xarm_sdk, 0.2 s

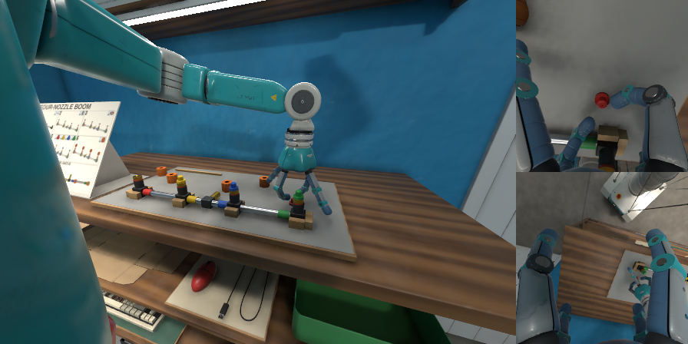R 418 -21 360, 0 0 -100, 0 100 0, 126, tips 0 -73 123, 72 0 123, 0 72 123, -72 0 123. L 462 285 37, 0 1 -100, 99 -14 0, 29, tips 0 21 111, 96 0 109, 0 -21 111, -92 0 112. Base. Head 47 19. Camera 141 68 232, 64 69 -33, 73 -68 0
right.set_servo_cartesian([418.0, -21.2, 359.9, 180.0, -0.1, -179.9])
right.set_gripper_position(850)
right.move_thumb(0.0, -72.6, 123.2)
right.move_index(72.4, 0.0, 123.3)
right.move_middle(0.0, 72.4, 123.3)
right.move_ring(-72.4, 0.0, 123.3)
left.set_servo_cartesian([461.7, 284.8, 37.3, -179.9, -0.7, 82.2])
left.set_gripper_position(196)
left.move_thumb(0.0, 21.5, 111.1)
left.move_index(95.6, 0.0, 108.8)
left.move_middle(0.0, -20.9, 111.2)
left.move_ring(-92.1, 0.0, 112.2)
base.move(0.0, 0.0, 0.0)
head.move(47.0, 19.0)

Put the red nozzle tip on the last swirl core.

right.set_servo_cartesian([418.2, -21.1, 359.9, 180.0, -0.1, -179.9])
left.set_servo_cartesian([461.8, 285.1, 22.1, -180.0, -0.7, 82.3])
left.move_thumb(0.0, 20.9, 111.0)
left.move_index(95.4, 0.0, 108.8)
left.move_middle(0.0, -21.0, 111.2)
left.move_ring(-96.0, 0.0, 108.2)
